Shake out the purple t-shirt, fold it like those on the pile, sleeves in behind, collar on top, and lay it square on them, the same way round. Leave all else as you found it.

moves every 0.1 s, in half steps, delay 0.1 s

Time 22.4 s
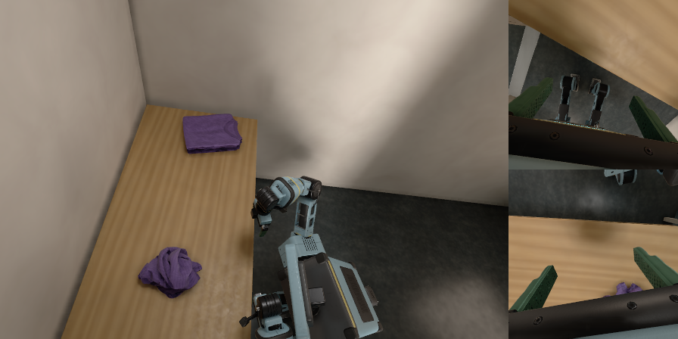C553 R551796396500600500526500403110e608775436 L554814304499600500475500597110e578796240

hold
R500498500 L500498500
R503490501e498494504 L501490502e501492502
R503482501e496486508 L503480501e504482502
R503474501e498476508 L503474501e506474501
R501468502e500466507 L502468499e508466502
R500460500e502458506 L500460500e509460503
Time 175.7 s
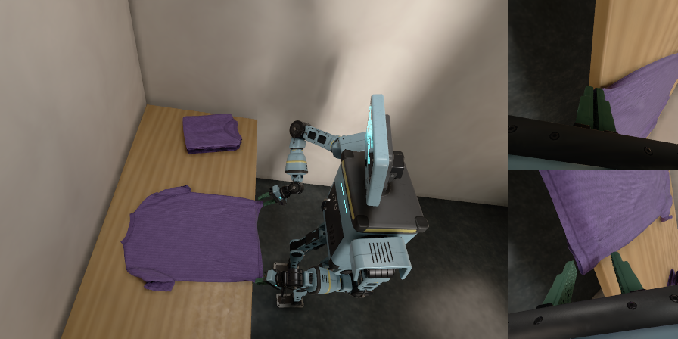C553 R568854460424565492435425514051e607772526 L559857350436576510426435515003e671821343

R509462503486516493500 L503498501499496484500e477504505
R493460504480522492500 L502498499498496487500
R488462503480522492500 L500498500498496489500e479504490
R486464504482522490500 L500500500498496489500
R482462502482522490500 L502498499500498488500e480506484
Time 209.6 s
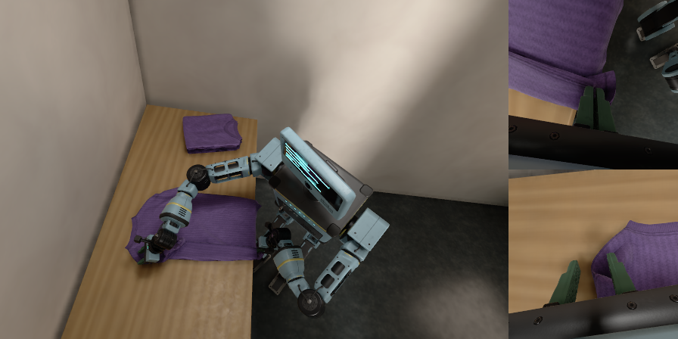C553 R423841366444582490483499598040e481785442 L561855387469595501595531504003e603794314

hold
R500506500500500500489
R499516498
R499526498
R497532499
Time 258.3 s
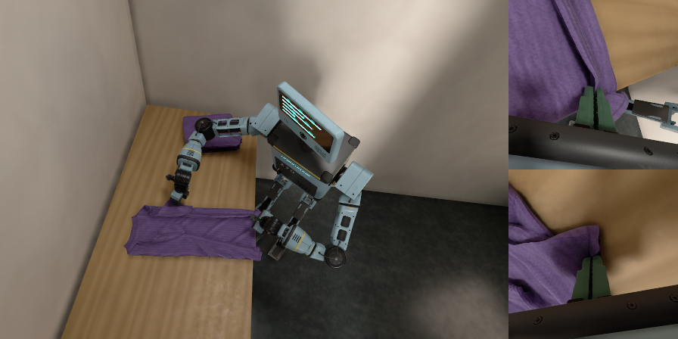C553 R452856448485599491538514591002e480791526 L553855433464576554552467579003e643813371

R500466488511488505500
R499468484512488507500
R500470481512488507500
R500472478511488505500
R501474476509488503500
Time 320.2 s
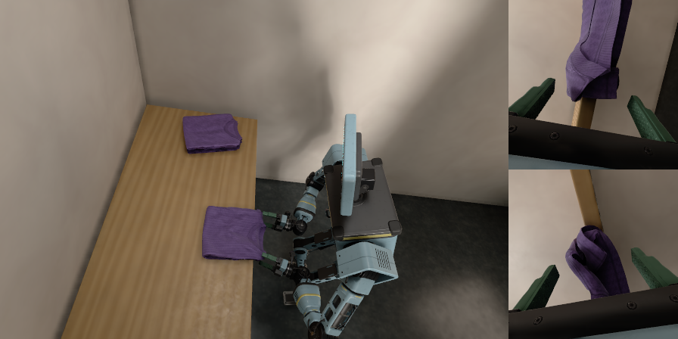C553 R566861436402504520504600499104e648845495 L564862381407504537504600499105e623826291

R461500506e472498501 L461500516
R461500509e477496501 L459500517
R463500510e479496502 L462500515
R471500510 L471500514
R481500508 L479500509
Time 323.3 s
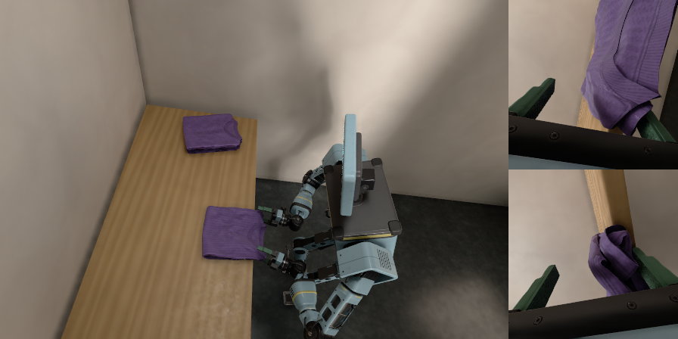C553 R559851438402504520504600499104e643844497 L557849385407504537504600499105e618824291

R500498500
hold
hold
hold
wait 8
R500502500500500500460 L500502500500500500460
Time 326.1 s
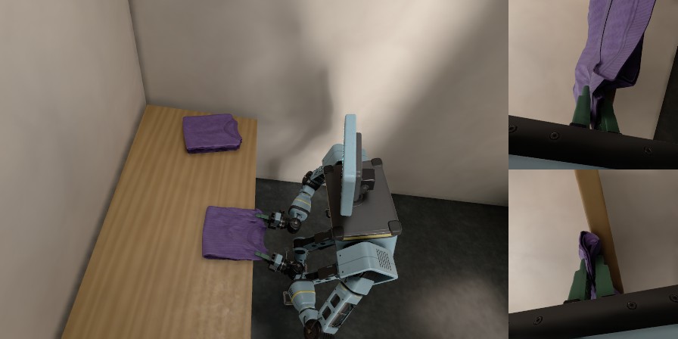C553 R558858438402503521503600499008e642845496 L557857385407503537503600499009e619827293

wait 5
R501486502 L502492499e492492496
R501470502 L503480498
R499454503499500496500 L499464498498500497500
R495442503 L493450500498500497500
R485436503499500496500e482494505 L484440501498500497500
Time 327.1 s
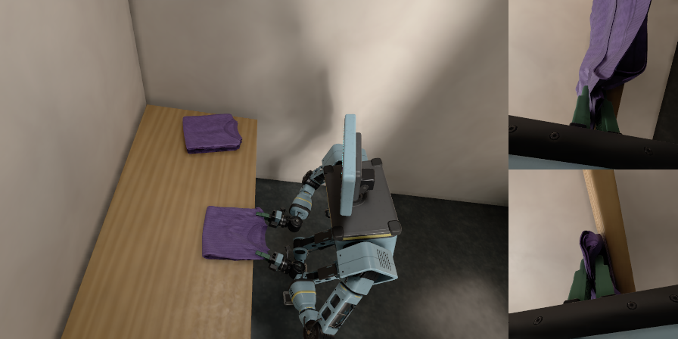C553 R558852438402505520505600499008e642845497 L557852385407505537505600498008e618825291

R478436503498500494500e472494501 L476436499497500495500
R473438503498500494500e472496497 L473436499498500494500
R471440503498500494500e468498492 L471436500498500494500
R471442503498500494500e466496489 L471440500497500495500
R471442503500500493500e464496485 L468440499497500495500
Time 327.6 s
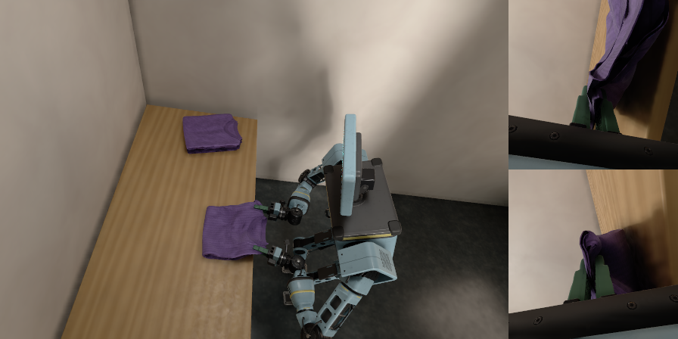C553 R552835439403510520510599498008e635843496 L551835385408511537510599496008e612818288

R469442501500500493500e459494481 L467444500498500494500
R467444500498500494500e456492481 L466444499498500494500
R464444500498500494500e452490479 L464444500497500492500
R462446501497500492500e450488478 L461446499497500492500
R461446502497500492500 L460446500497500495500
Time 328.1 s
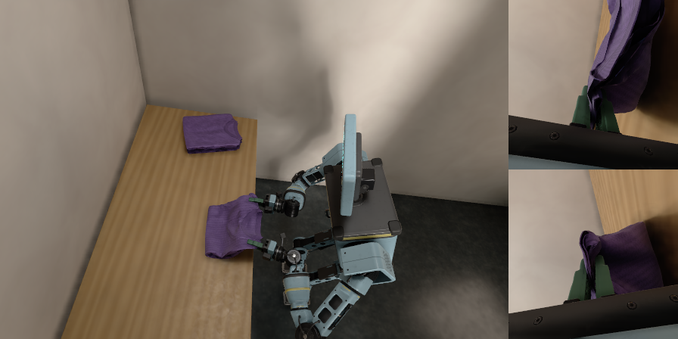C553 R543819439403517520516599497008e624841491 L542819384408517536516599494008e603809287

R461448502500500493500 L460448500497500495500
R460448500500500493500 L457448500497500492500e466454503
R458450501498500494500 L457450500497500492500e466452503
R455452501498500494500 L457452500497500492500
R455454501498498494500 L455454501498500494500
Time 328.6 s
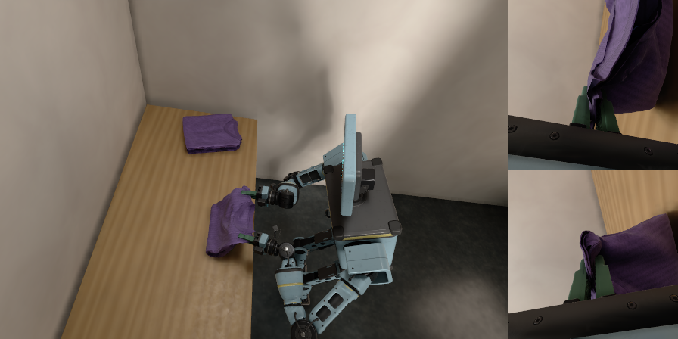C553 R531804439405523520523597495008e609836485 L530804384410523536522597492008e594798288

R455456501498498494500 L452454500497500495500
R452458500498500494500 L452458500497500495500
R451458501498500494500 L451458501498500494500
R448458501500498493500 L448460501498500494500
R448460501500498493500 L448460501497498495500
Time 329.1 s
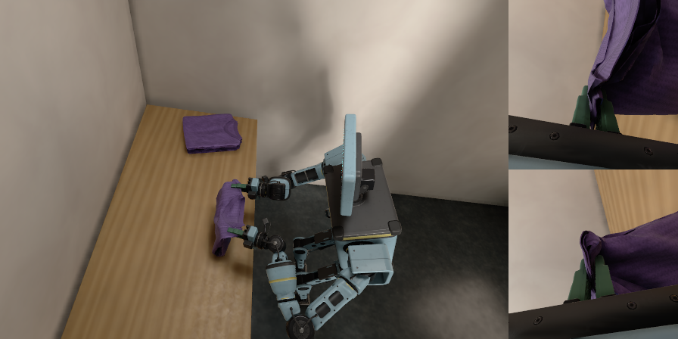C553 R518792439406529519529596494008e596827478 L517792385411529535527596489008e587788291

R450462500498500494500 L451464501497498495500
R457470500 L457470500497500495500e483468514
R468480499499498498500 L468480499499500496500e488474508
R484490501499498498500 L486490500
L497498499
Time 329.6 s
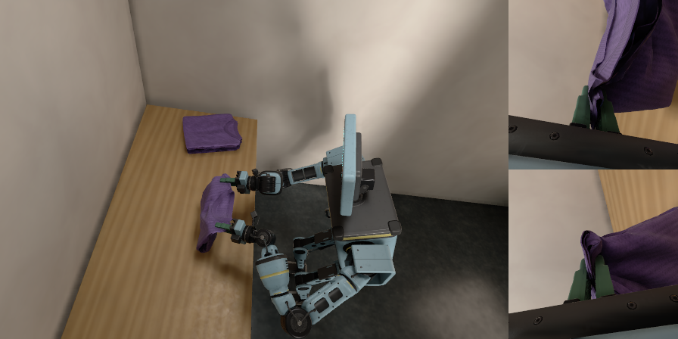C553 R505783440408534518533594493008e587818474 L504783385412534534532594488008e582780296

L500498500
hold
R500500500
hold
hold
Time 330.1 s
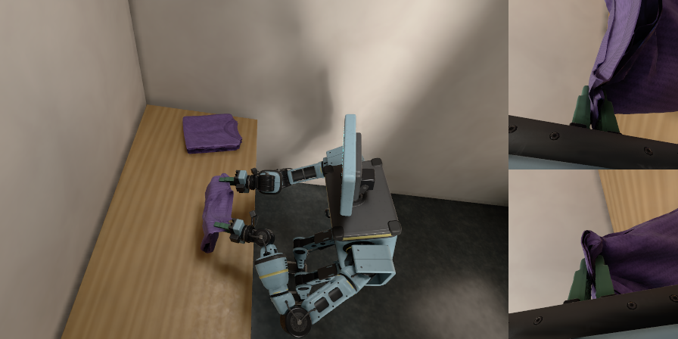C553 R504783440408534518533594493008e587818474 L504782385412534534532594488008e581780296

hold
hold
hold
hold
hold
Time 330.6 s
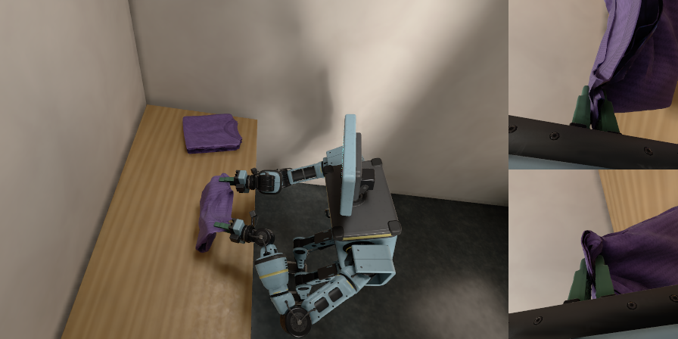C553 R504783440408534518533594493008e587818474 L504783385412534534532594488008e581780296

hold
hold
hold
hold
hold
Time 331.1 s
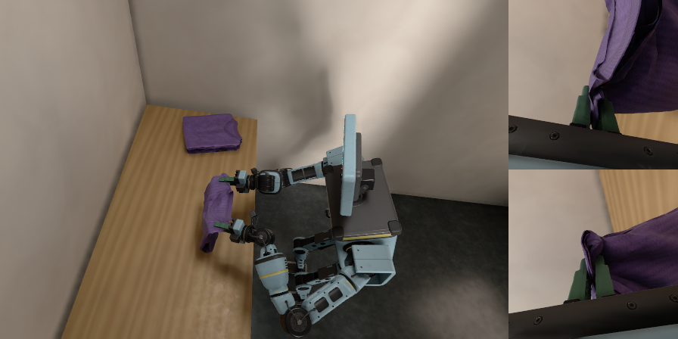C553 R504783440408534518533594493008e587818474 L504783385412534534532594488008e581780296

hold
hold
hold
hold
hold
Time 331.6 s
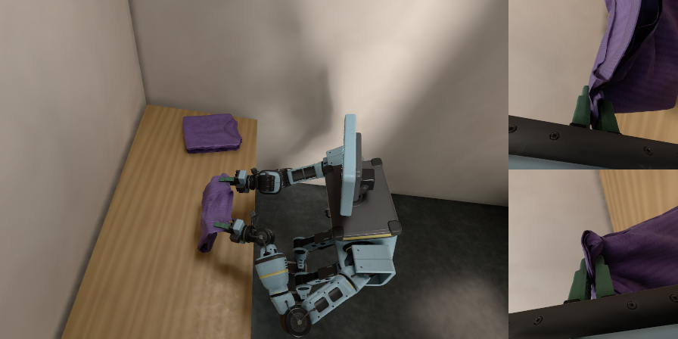C553 R504783440408534518533594493008e587818474 L504783385412534534532594488008e581780296

hold
hold
hold
hold
hold
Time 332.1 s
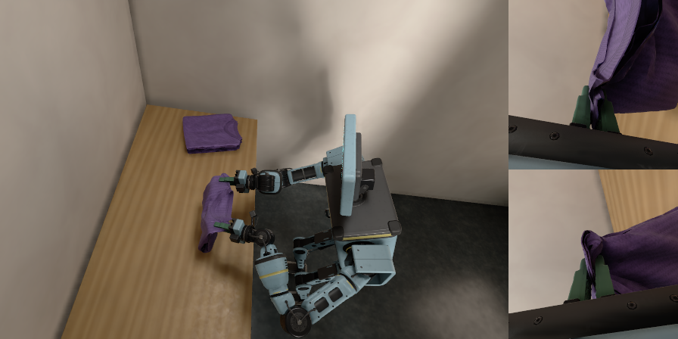C553 R504783440408534518533594493008e587818474 L504783385412534534532594488008e581780296

hold
R489498505502498499500 L496498505499496498500
R474496512502494499500 L490496511499492498500
R461494521499488498500 L482496519500490500500
R452494525499484498500 L478494524498486501500
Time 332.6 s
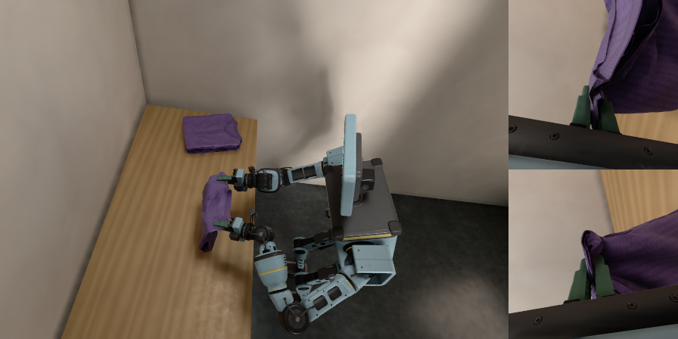C553 R501782441407534515534594495008e586817475 L502782386411535531533594489008e580779298

R449494524500484500500 L478494529498484501500
R448494527501484502500 L479494530500482500500
R449494529500482500500 L480494532500482500500
R449494529500482500500 L481494534500484500500
R451498527500482500500 L483498535500482500500
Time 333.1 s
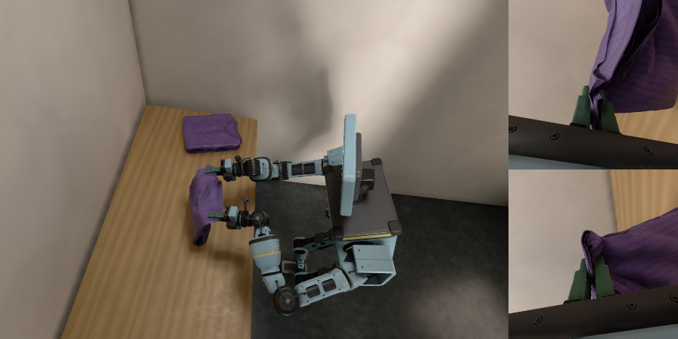C553 R486780449406535500535594500008e584812483 L496780395408534516534594494008e573779312

R451498527500482500500 L485500536500482500500
R452498529500480500500 L486498540500482500500
R453498531500480500500 L486498540500480500500
R453498531500480500500 L488498544500480500500
R457498529500480500500 L489498545500482500500
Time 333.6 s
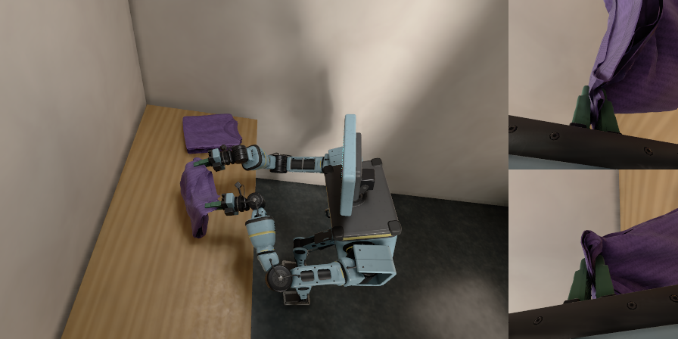C553 R472780457408534483534594506008e582805490 L492780406406534500534594500008e568778331

R466500525500484500500 L493498536500486500500
R476500518500490500500 L496500527500490500500
R488500508 L499500513500494500500
hold
hold
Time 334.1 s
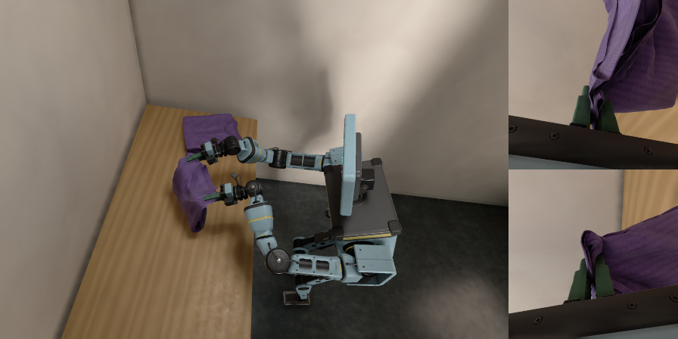C553 R465780462410534474533594509008e580799493 L490780413407534490534594503008e567777347

hold
hold
R500494500e501490504 L500494500
R502474499501498502500e502466513 L501476502e509508511
R502452499e507442517 L503454501501500502500e519512521
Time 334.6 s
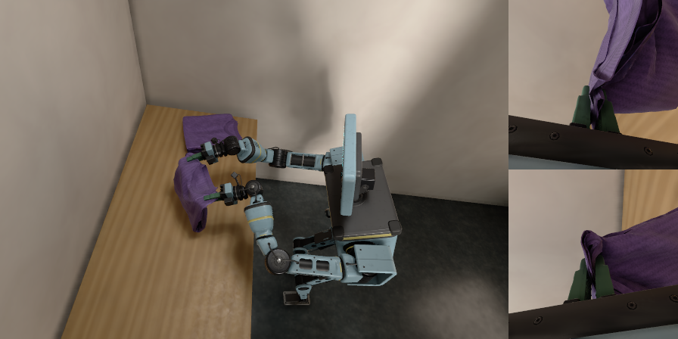C553 R465779462410534474533594509008e580798493 L490779413406534490534594503008e567776346

R503446501501500502500e509430513 L502448499e525506524
R502458499e512434507 L500458500e528498525
R500482500501500497500e511448502 L499480498e528504525
R497506502e508472502 L498502501501500497500e524522522
R497516499501500497500e502494503 L497514499e513526516
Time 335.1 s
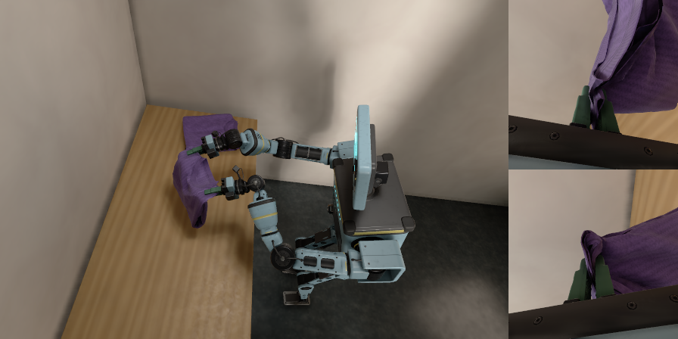C553 R466767462409533474532594509008e582781496 L490768413406534490533594504008e573777353

R499510498
L500494500
hold
hold
hold
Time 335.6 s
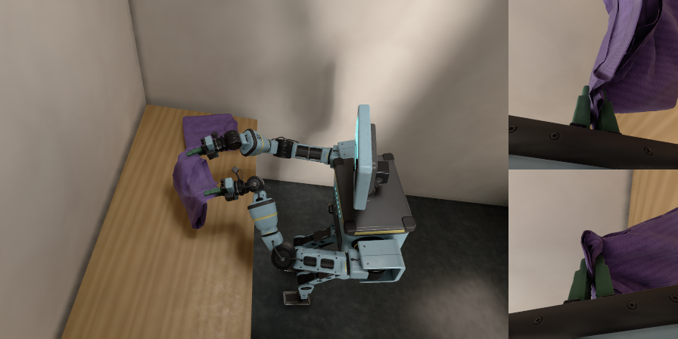C553 R465770462410534474533594509008e583781497 L490770413407535490534594504008e575781355

B502498499
B504494497
R499500503 B507490495
B510486493
B512483492
B514479490
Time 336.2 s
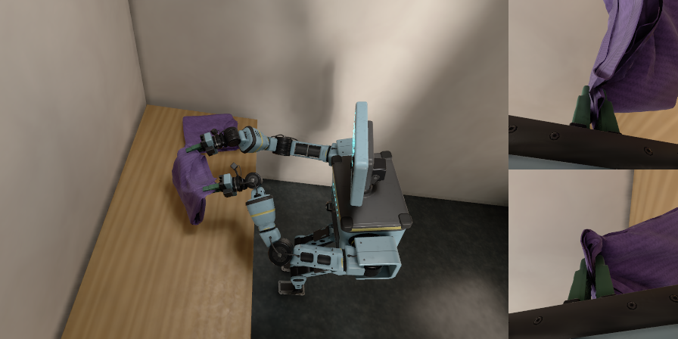C553 R464769469409534475533594509008e581781502 L488769420406534492534594503008e571780360

B516475488
B518473487
B520470486
B522468485
B523466484
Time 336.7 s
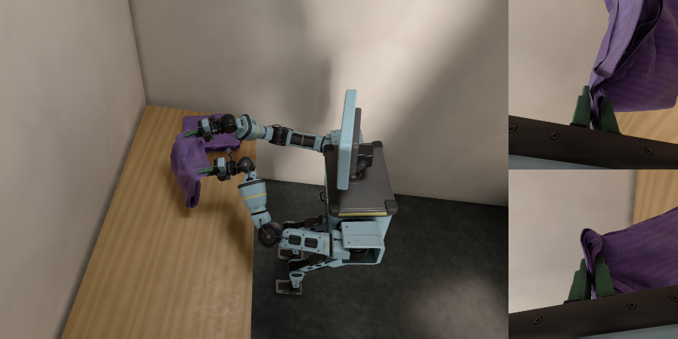C553 R458769493408534480533594507008e577781520 L480769442406534496534594502008e560780379

B524464483
B524463482
B525462481
B525462482
B525463482
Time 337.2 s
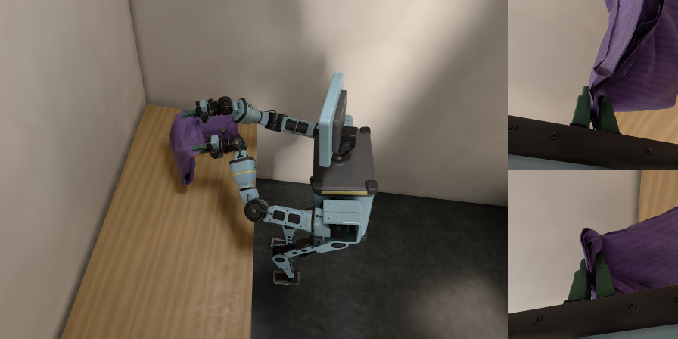C553 R452769527407534486534594505008e572781547 L470769476406534502534594499008e546780407

B525464483
B524465483
B523466483
B521467484
B520470486
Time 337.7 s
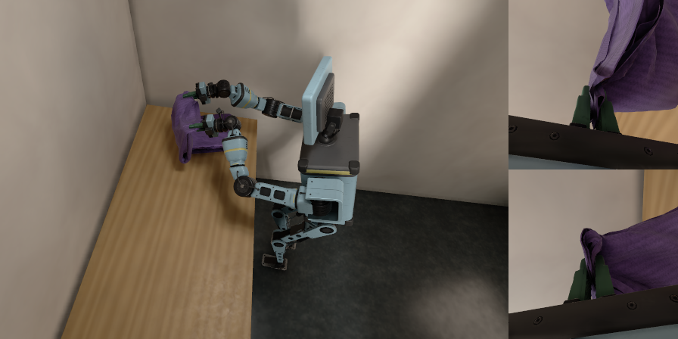C553 R448770562406534492534594503008e569781573 L462769509407535509534594497008e534780436

B518473487
B516476488
B514479490
B512483492
B510486494
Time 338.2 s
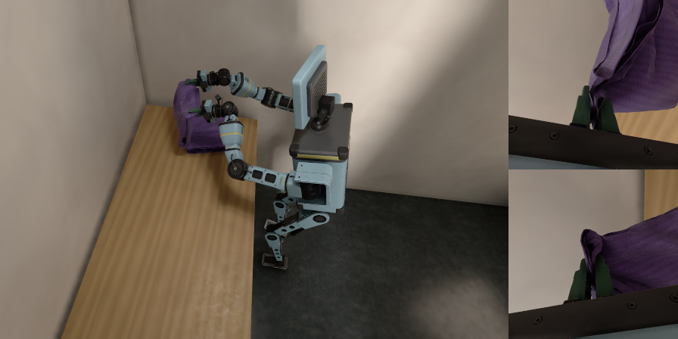C553 R447770588406534497534594501008e569781593 L459769534407535513534594495008e527780457

B507490495
B504494497
hold
hold
hold
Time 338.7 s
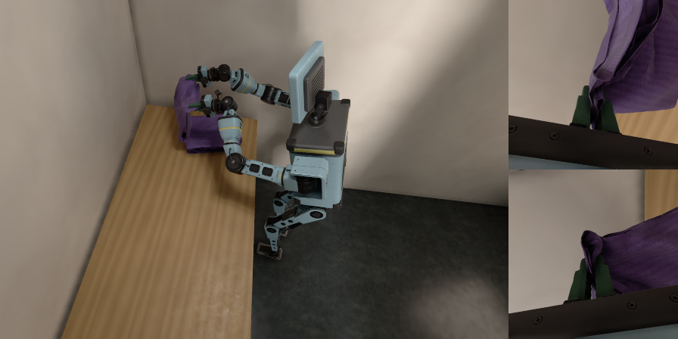C553 R446770597406534498534594501008e569781599 L458769543407535515534594495008e524780464

hold
hold
hold
hold
hold
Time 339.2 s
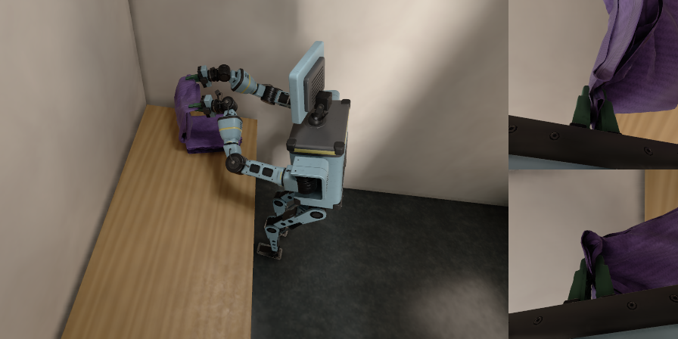C553 R446769596406534498534594501008e568781599 L458769542407534515534594495008e524780464

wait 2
R500512500 L500512500
R500526500 L502528499
R502542503 L503542501
R505544504500498500500 L507546503498498501500
R513542506 L515542505
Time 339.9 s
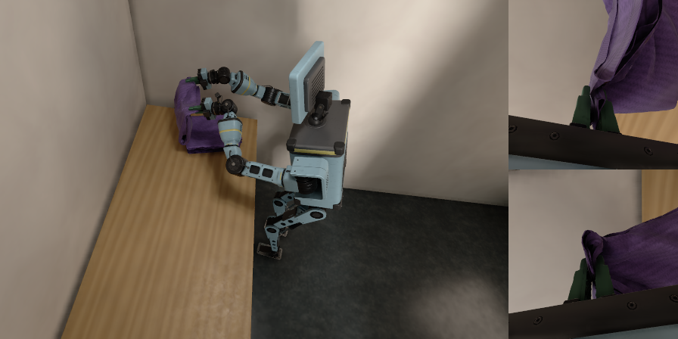C553 R446775596406534498534594501008e570784599 L458775542407534515534594495008e525784463

R524536508 L523536506
R537530509 L537530509
R547528510 L548528511
R549528513 L548526511
R544530512 L545528511
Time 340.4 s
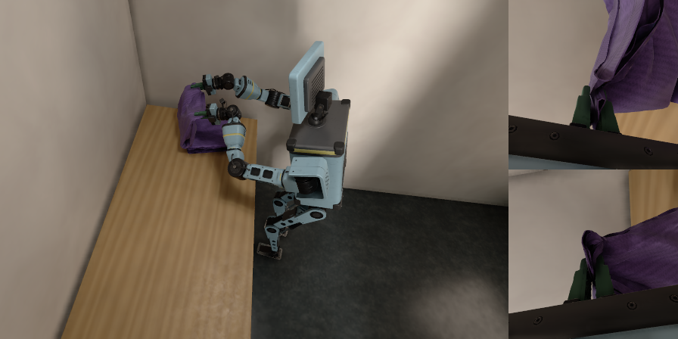C553 R454785598406534497534594501008e578792604 L466785544407534514534594495008e529790464

R540530510498500501500 L543532510500500500500
R540530510 L542532509501500502500
R541532511501500502500 L540532510
R538532511501500502500 L540530510
R537536509 L539536508498500501500
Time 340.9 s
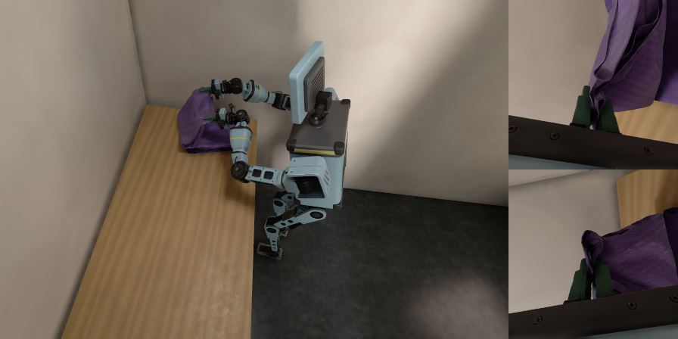C553 R466793601406533497533594501008e590799609 L478793547407533514533594495008e533797465

R537534509 L537536509
R537536509499500503500 L537536509501500502500e514516503
R535536510 L537536509
R534538509 L533538507
R534538509 L534538509500500500500
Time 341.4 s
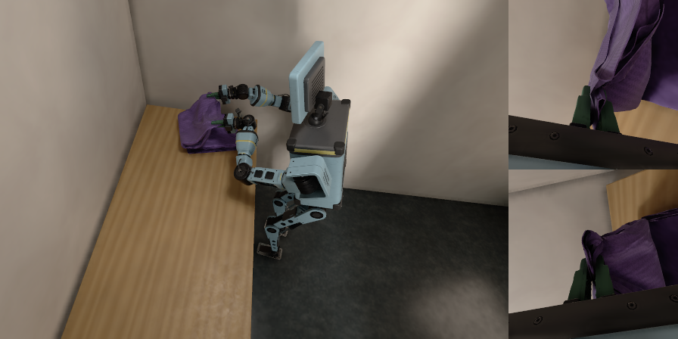C553 R477803604405531497531595501008e603805613 L488803550406531514531595495008e538802466

R534540509 L534538509499500503500
R534538509499500503500 L534538509
R534538509 L536538507
R533538507 L533536507501500502500
R526530507 L526532507
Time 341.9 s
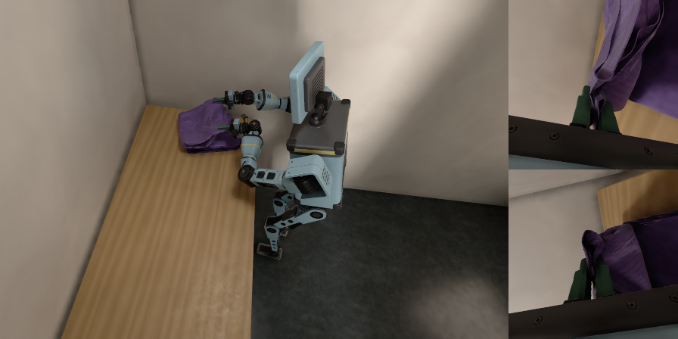C553 R486814606405530497530595500008e614808614 L498814552406530514530595495008e543808467

R518522505501500502500 L518522505
R509512503 L511512502
hold
R500500500
hold
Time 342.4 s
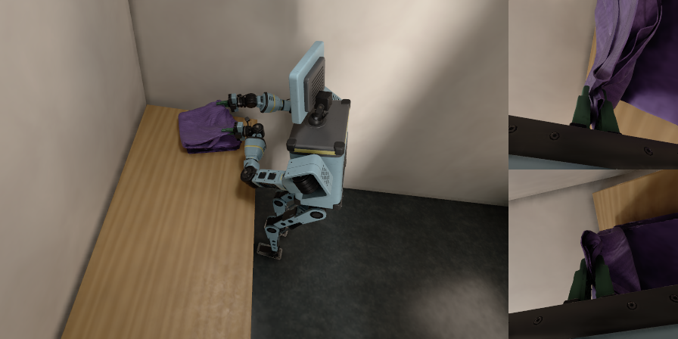C553 R491819607404529497529596501008e619810614 L502819553405529514529596496008e546810468

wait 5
R506506501 L506506501
R512516504 L512516504
R520524506499500503500 L520524506499500503500
R524530508 L525530505501500504500
R526534507499500503500 L528534506
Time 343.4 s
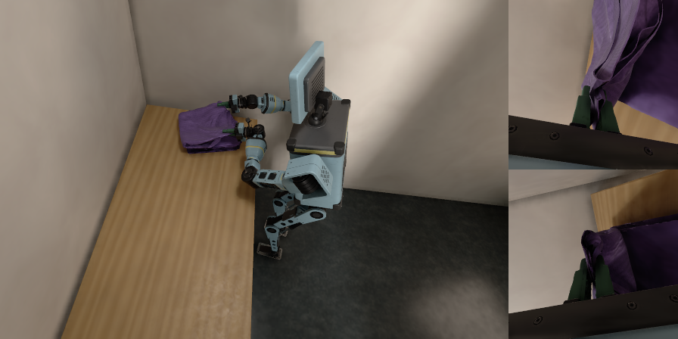C553 R493822608404528497528596501008e622810614 L505822554405529514528596496008e548812469

R525534505 L526534507501500502500
R525536505499500503500 L526534507499500503500e515508509
R526534507 L525534505499500503500e515506509
R526536507501500502500 L525534505501500502500
R523532506 L525532505501500502500
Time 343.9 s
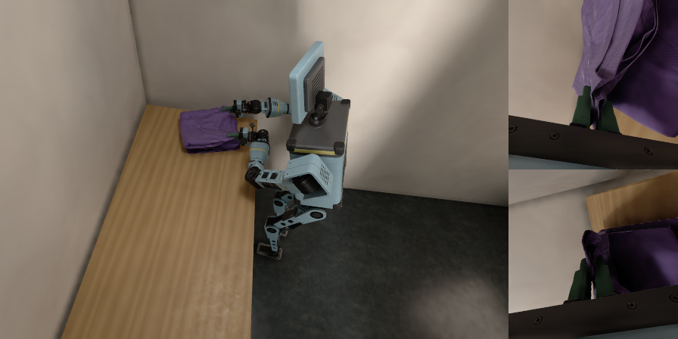C553 R500832609403526497526597500008e630812613 L512831555404526514525597496008e553815471

R519528504501500502500 L520528506
R514518503 L514520503
R506510501 L507510503
hold
R500502500 L500500500
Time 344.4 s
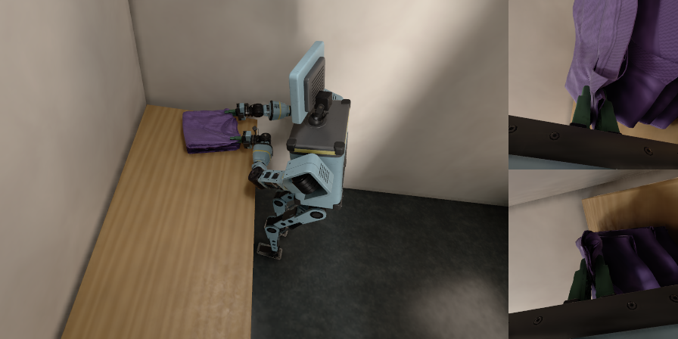C553 R505837610403524497524597501008e634813612 L516838556404525514524597496008e558816472

hold
hold
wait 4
R503506501499500503500 L503502501501500502500
R508512502 L506504501
R509516503499500503500 L507506503499500503500e499498506
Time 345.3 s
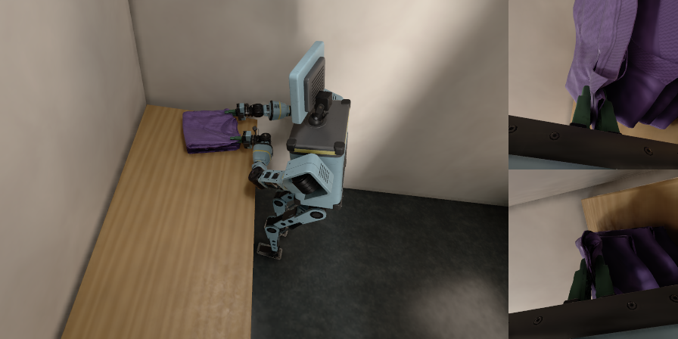C553 R505838611403524497524597501008e634813612 L516838556404524514524597497008e558816472

R507510503501500504500 L507504503e496494505
L504502502e498494504
hold
L502502499
hold
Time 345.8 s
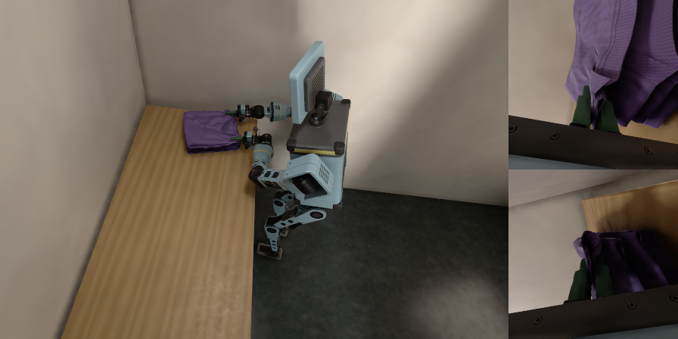C553 R506840611403523497523597501008e635814611 L518839557404523514523597496008e558816473

hold
hold
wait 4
R502500499500500500513 L500500500501500502513
hold
hold
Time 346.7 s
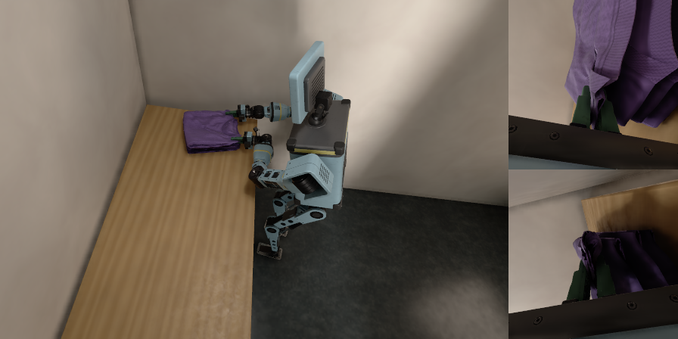C553 R506840611403522497522598501017e636814611 L518839557404522514522597497015e558816473

hold
hold
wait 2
B496500500
B485497500
B470493500
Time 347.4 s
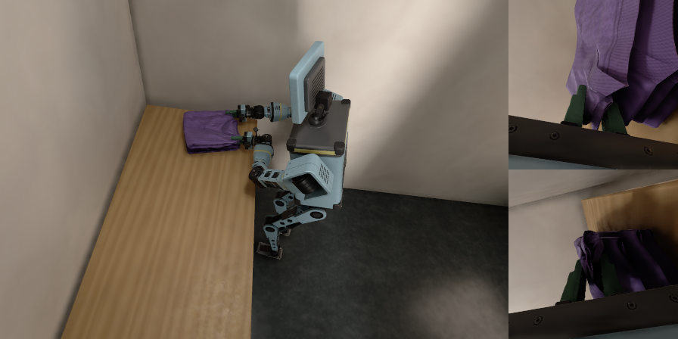C553 R507840611403522497522597501021e636814611 L518839557404522514522598497021e558816473

R510498501 B458490500
B454490500
B458491501
B471494501
B487497500
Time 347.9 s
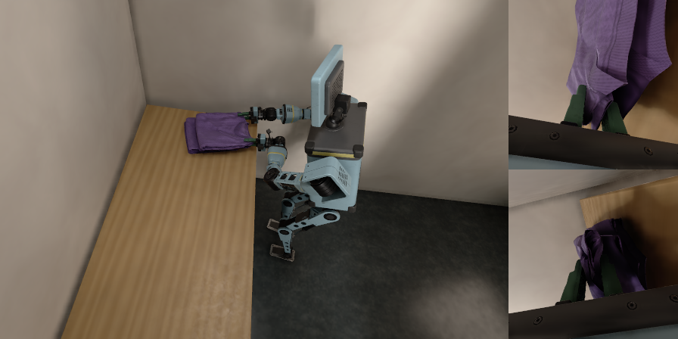C553 R529840609403522497522597501021e657814610 L540839555403522514522598497021e580816472

L491504501499500498500
hold
hold
L502500499
hold
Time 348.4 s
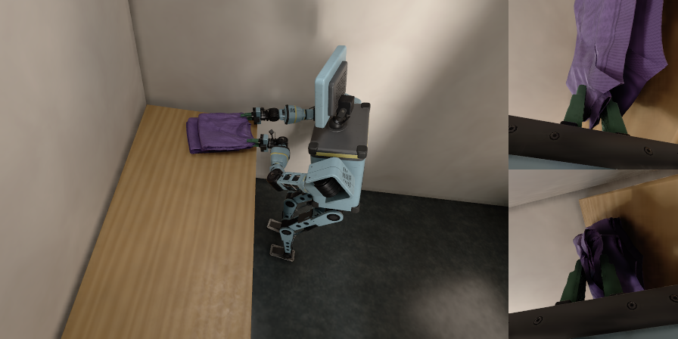C553 R531840609403523497523597501021e661814610 L542839555404523514522597497021e583816471

hold
hold
R500500500 L500500500
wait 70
R497502499 L497502499
R493504500 L493504500
R488504500 L487504502
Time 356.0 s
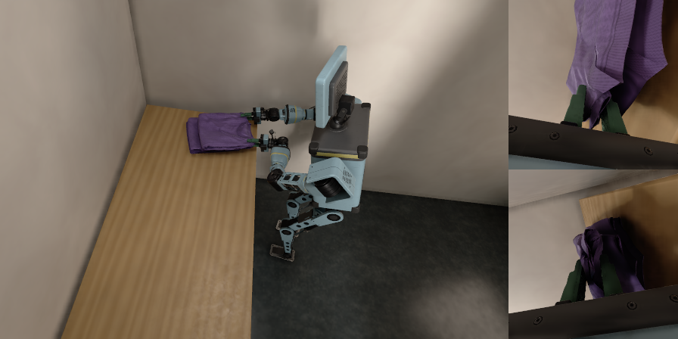C553 R532840609403522497522597501021e660814610 L543839555404523514522597497021e583816471

R484502501 L482502502
R482500502 L482502502
R481500500 L481500500
R481502500 L481502500
R481502500 L479502502
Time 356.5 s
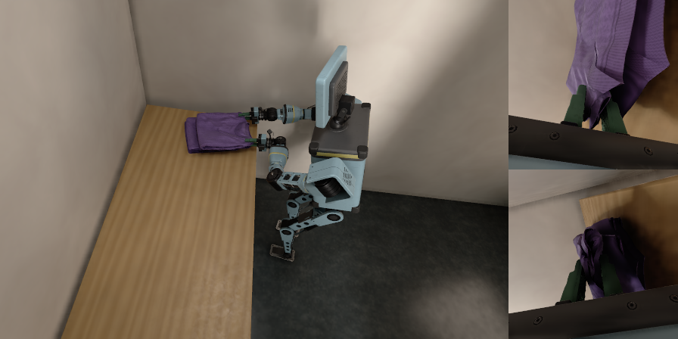C553 R528840609403522497522597501021e656814610 L539839555404523514522597497021e582815471

R484502501 L484502501
R488500500 L488500500
L493500500
hold
L498502501
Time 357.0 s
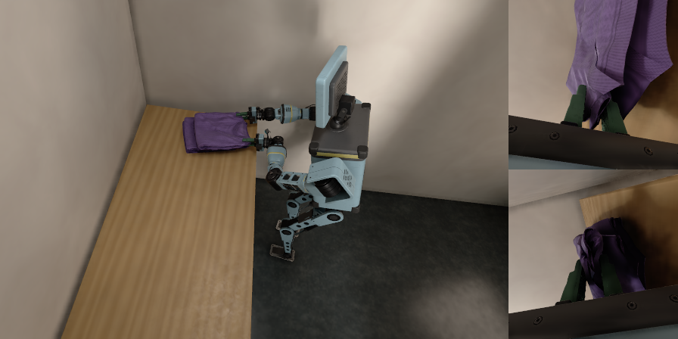C553 R524840609403522497522597501021e653814610 L536839555404523514522597497021e581814471

hold
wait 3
R498494501 L498494501
R498486501 L498486501
R500476500 L500476500
R503472501 L502472499
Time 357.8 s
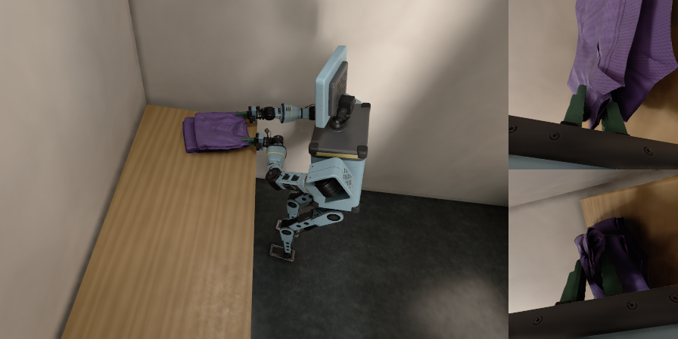C553 R524838610403523497523597501021e653814610 L535837555404523514522597496021e580814471

R503476501 L503476501
R500482500 L501484502
L500490500
R500496500
hold
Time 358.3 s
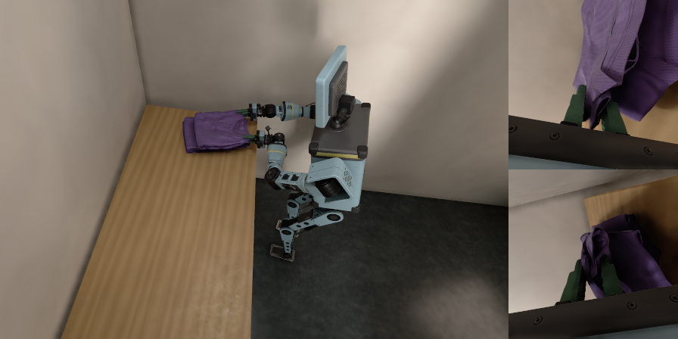C553 R524834610403523497523597500021e654812612 L536832555404523514522597496021e579813471

hold
hold
hold
R500500500500500500539 L500500500500500500539
hold
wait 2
